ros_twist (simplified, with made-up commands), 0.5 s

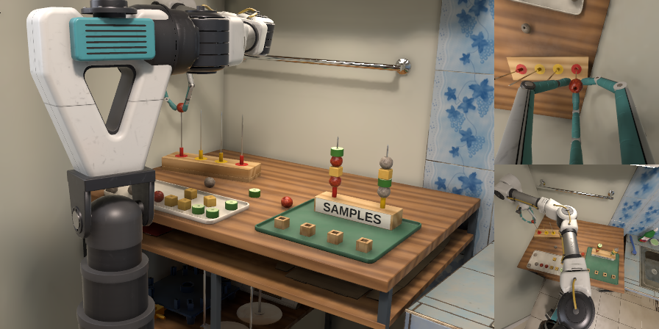R 653 -499 196, 0 0 -100, 100 1 0, 24, tips 0 -20 199, 16 8 199, -16 8 198. Base. Camera -958 381 501, 79 -56 -26, -57 -82 2

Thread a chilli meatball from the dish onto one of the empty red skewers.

twist: {linear: {x: -0.001, y: 0.000, z: -0.172}, angular: {x: 0.00, y: 0.00, z: 0.00}}
gripper: {position: 0.009}
thumb: {thumb_x: 0.000, thumb_y: 0.000, thumb_z: 0.000}
index: {index_x: 0.000, index_y: 0.000, index_z: 0.000}
middle: {middle_x: 0.000, middle_y: 0.000, middle_z: 0.000}
cmd_vel: {linear: {x: 0.000, y: 0.000}, angular: {z: 0.000}}
